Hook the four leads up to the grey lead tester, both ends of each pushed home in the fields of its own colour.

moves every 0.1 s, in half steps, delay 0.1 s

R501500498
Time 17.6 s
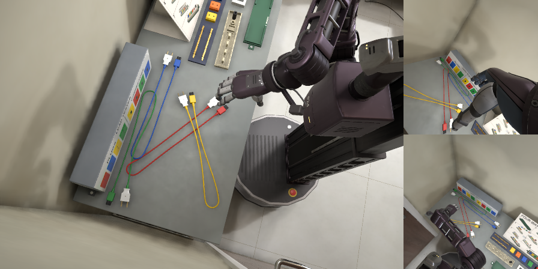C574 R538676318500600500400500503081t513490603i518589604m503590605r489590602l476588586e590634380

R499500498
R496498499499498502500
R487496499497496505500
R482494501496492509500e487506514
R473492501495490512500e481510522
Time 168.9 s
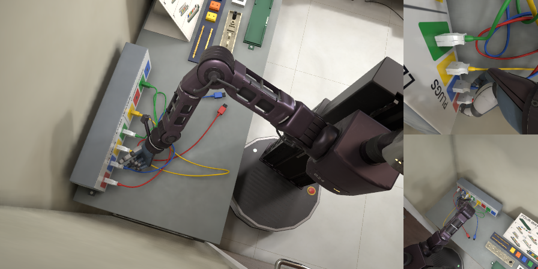C574 R455756295414506450510599494027t513516604i510574605m505537563r492534556l482533550e522677342

Ri506474497
Ri506472497
Ri506470496
Ri506469495
Ri506467494
Ri506466493
Ri507465492
Ri507464491
hold
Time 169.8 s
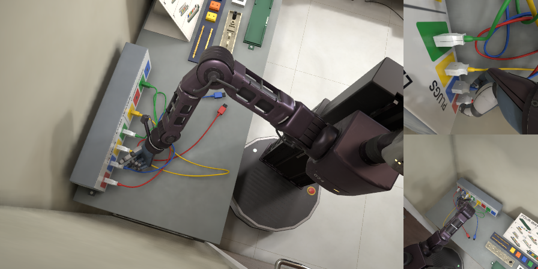C574 R455757294414507450511599494025t513516604i510570605m505537563r492534556l482533550e522678342

hold
Ri506464490
hold
hold
hold
hold
hold
hold
hold
hold
hold
hold
hold
hold
hold
hold
Ri507465490
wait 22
R487498507t499501500i506483498
R507506504i503491500
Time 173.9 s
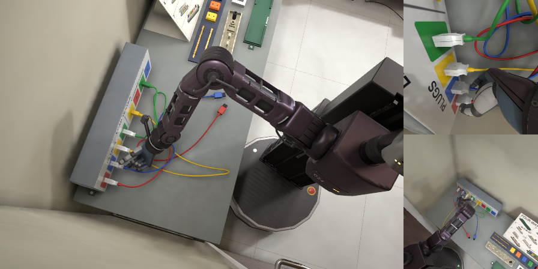C574 R456757294413506450510599494023t513516604i511568605m505537563r492534556l482533550e522678342

R517508516i502494500
R526502528t500503500i500497500e508488506
R548488527t502519495i502484496m500500498r500500498l500500499
R569472517t503532489i503472490m500500497l500500498
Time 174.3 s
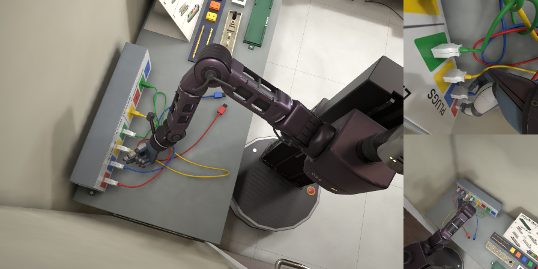C574 R461757299412503452506600495014t513521604i513559604m505537562r492534555l482533550e523675343

R567448509t500496501i500503501m500500501r499500500l500500501
R550428503502498501500i499514504m500500502r500500501l500500501
R533422491512490505500m500500502
R524426481526480512500i500506501
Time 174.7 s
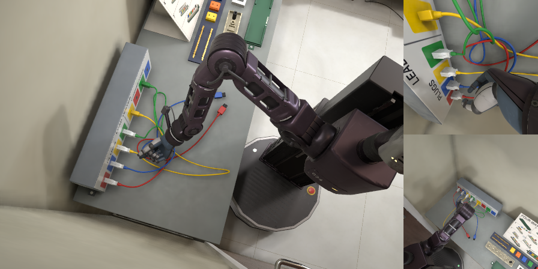C574 R472745300414503450505600498015t513520605i513560605m505536563r492534555l482533550e531661341

R520432472538470517500t500497500
R519438470542466518500e539440452
R518450473540466518500
R517458477538470517500e532462465
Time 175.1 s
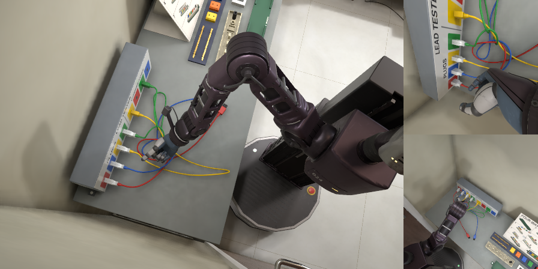C574 R476733294426509434491597524019t513517605i513561605m505536563r492534555l482533550e539648331

R517468479533474514500e527476485
R513474480526480512500e521488509
R509484487515486509500e510498516
R505494495505494503500e503502510
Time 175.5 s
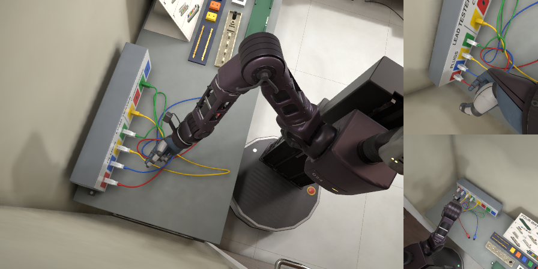C574 R478728290435516426478589539019t513517605i513561605m505536563r492534555l482533550e544644330

hold
hold
hold
R514502505502494508500
R525506510503486518500
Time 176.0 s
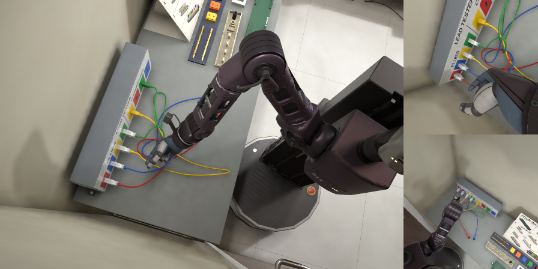C574 R479728290436517425478589539019t513517605i513561605m505536563r492534555l482533550e544645331

R530506513503478528500
R526506514505470536500
R524508514509464543500
R525508516510460545500
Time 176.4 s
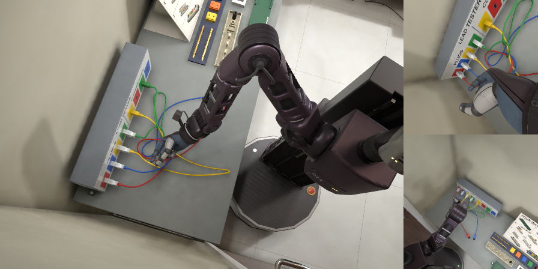C574 R484729293447507416453581536019t513517605i513561605m505536563r492534555l482533550e542650341

R525508516509458543500
R525508518511454543500
R525508518513454542500e495532536
R524506519515452542500
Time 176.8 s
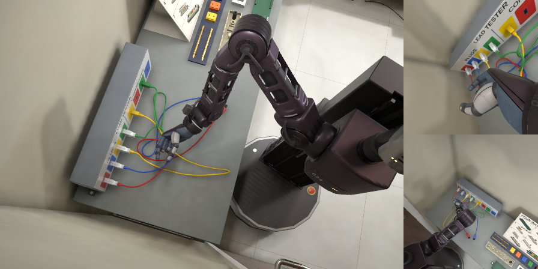C574 R490731296473502404423559523019t513517605i513561605m505536563r492534555l482533550e541658352

R523506517516452537500
R523506517518450537500
R523506517519450534500
R523506517519448532500
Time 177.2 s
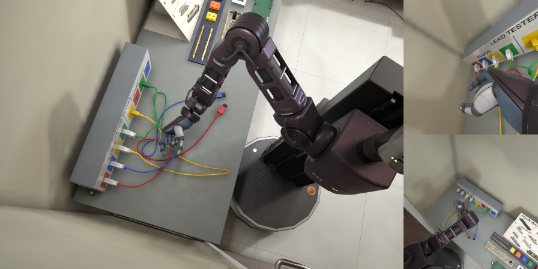C574 R495732300505510401406535499019t513517605i513561605m505536563r492534555l482533550e540661354

R524506519520448530500
R524506519520448530500e483502484
R524506519522446527500
R523508517521446525500
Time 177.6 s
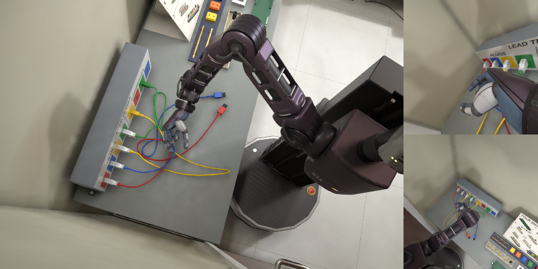C574 R501734304535528411407517469019t513517605i513561605m505536563r492534555l482533550e537662351

R524508519522446521500
R525508518522444519500e491504490
R527508518522442519500e493506496
R527510518521442517500e493506496
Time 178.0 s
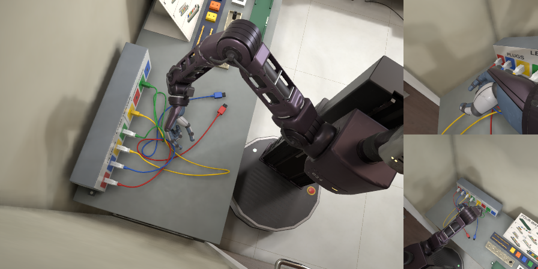C574 R506737309560547435423511437019t513517605i513561605m505536563r492534555l482533550e536662349

R526510520521442515500e491508498
R526512520520442511500e488508495
R528514520517440510500
R530514519517440508500
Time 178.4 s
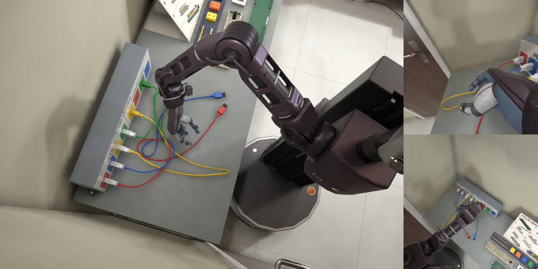C574 R512739315574560470452515413019t513517605i513561605m505536563r492534555l482533550e534663347

R530516521514438507500
R528516521514438505500
R529518523509438502500
R531518523506438500500
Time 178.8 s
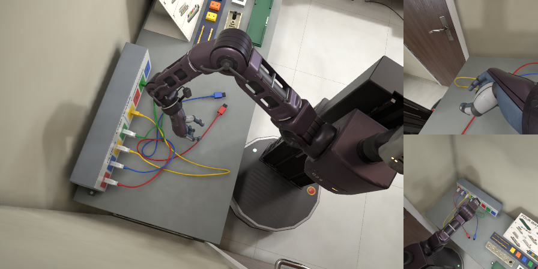C574 R518743320576564509492523403019t513517605i513561605m505536563r492534555l482533550e530664342

R531520525501438498500
R533520524497436497500e481512474
R531522525493438496500e480512470
R531522525488438495500e483510474
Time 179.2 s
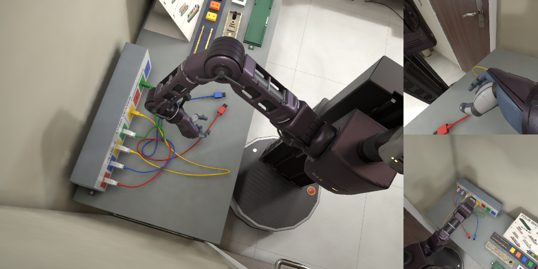C574 R524747327566564540534523409019t513517605i513561605m505536563r492534555l482533550e526666337

R529524525484440494500e484510477
R530526527480442493500e484508471
R526526526476448494500e487506474
R523526525476454494500e493508487
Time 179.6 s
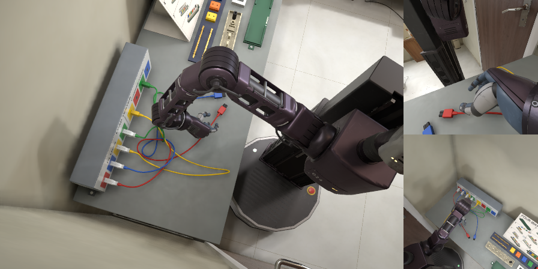C574 R529753333548567556569511428019t513517605i513561605m505536563r492534555l482533550e523667332

R524532527480468495500e493516506
R522540529487480497500
R517544525
R508540516
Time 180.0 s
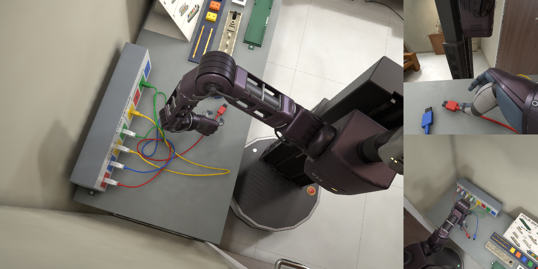C574 R533760339539573556582500443019t513517605i513561605m505536563r492534555l482533550e521671334

R504524507500500500500
hold
R502500499
hold
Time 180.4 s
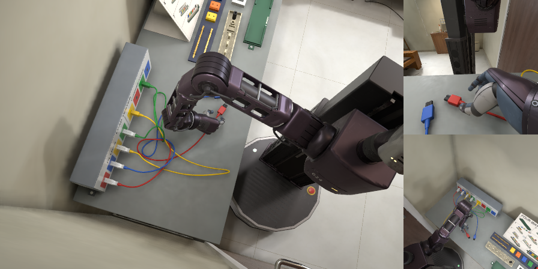C574 R533764340538573556583500444019t513517605i513561605m505536563r492534555l482533550e521674335

hold
R509516512500504500500
R519530526500508500500
R520536530
R516530523
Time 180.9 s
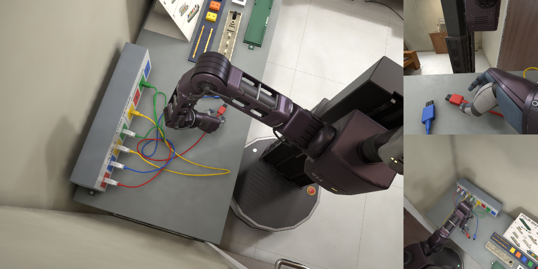C574 R535768344540573555581500441019t513517605i513561605m505536563r492534555l482533550e520677338

R514520515
R511514510
hold
R502502501
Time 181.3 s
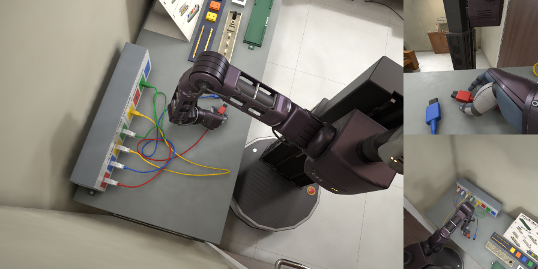C574 R538773347541573555581500441019t513517605i513561605m505536563r492534555l482533550e519680339

hold
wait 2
Rt500506500i500495500
hold
Rt500506500i500495500
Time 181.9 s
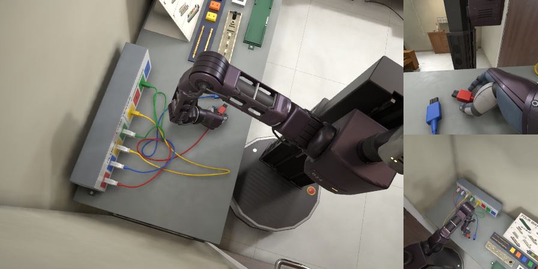C574 R538773347540573555581500441015t513520605i513559606m505536563r492534555l482533550e520680339

Rt500505500i500495500
Rt500504500i500495500
Rt500504499i500494499
Rt501516494i502483494m500500498r500500498l500500498
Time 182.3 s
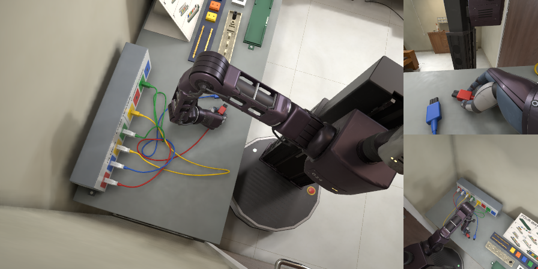C574 R538773347540573555581500441010t513524605i513555606m505536563r492534555l482533550e520680339

Rt503527488i505473487m500500497
R496490499t504531486i506471485r500500497l501500498
R485472498498498501500t504531486i506470485m500500497l501500498
R478460495493490504500m500500497r500500498
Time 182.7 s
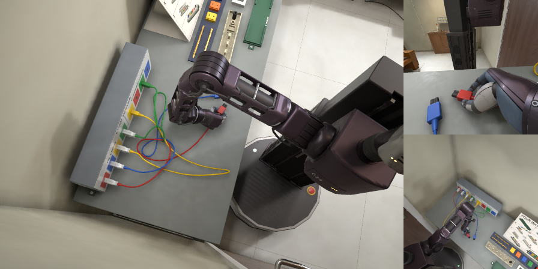C574 R536770347540573555581500441007t513525604i513553605m506537560r492534553l483533548e520678338

R476460496485476506500r500500498l500500498
R477464498478466510500m500500497r499500498l500500498
R477466498473460513500
R475470498469460516500m500500497r500500498l500500498
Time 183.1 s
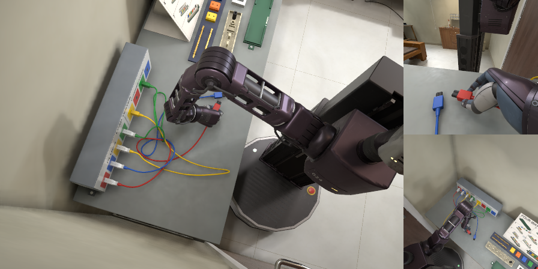C574 R531763346524583550591498459007t513525604i513553605m506537556r492534551l482533545e524669337

R475474498466462519500
R475478500466464521500
R476480502465466524500m500501498r500501498l500501499
R476484502466468528500
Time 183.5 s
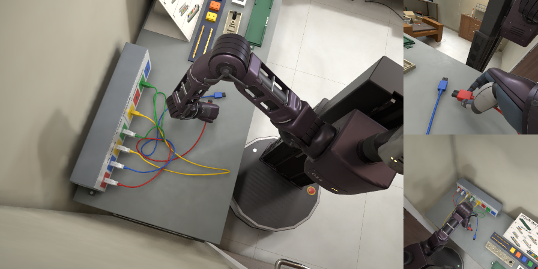C574 R524759346500595532598506483007t513525604i513553605m506537554r492534549l482533544e532660341

R476488502465470530500
R476490502467472531500
R474494503467474533500
R475496500468478537500
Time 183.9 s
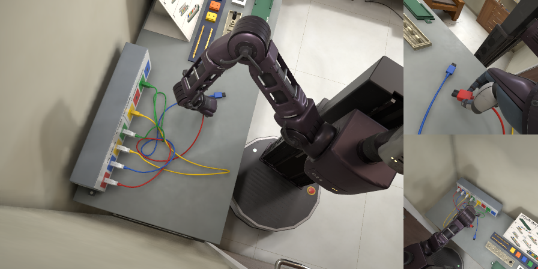C574 R518757346475596506597526500008t513525604i513553605m506538553r492535548l482534543e543655350

R475498500469480539500t503531485r499501499l500501499
R476500502470480543500
R476502502472482545500
R476504502475484546500
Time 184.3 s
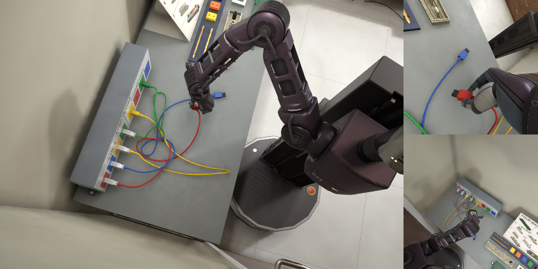C574 R512757346449584482585553504007t513526604i513554605m506538553r491536547l482535543e555656361

R475506500477484545500
R477508500479486547500
R477510500482486550500
R475512500485488552500
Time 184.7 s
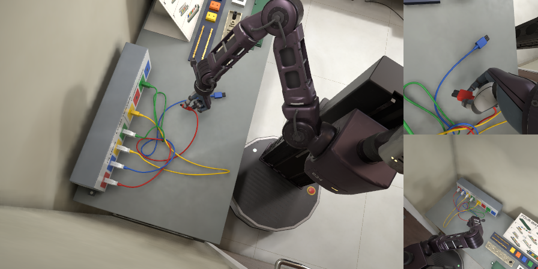C574 R506758346427559465562578502007t512526604i513554605m506538553r491536547l482535543e565663372

R475514500489488551500
R475516500491488552500
R473516501493488552500
R472518503495488553500
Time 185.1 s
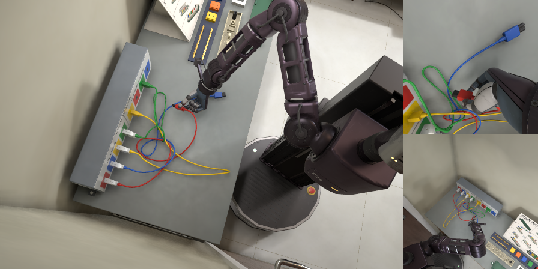C574 R501760346415527454530595500007t512526604i513554605m506538553r491536547l482535543e572675381

R472520503497488552500
R460522506499492544500
R437520512501496527500
R420514517
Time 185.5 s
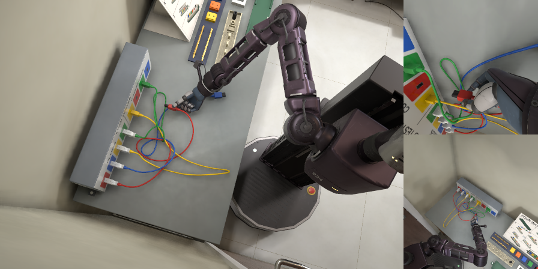C574 R492763348414501449501600500007t512526604i513554605m506538553r491536547l482535543e578697388

R420504519501500502500
R434496517
R450494513
R465494509
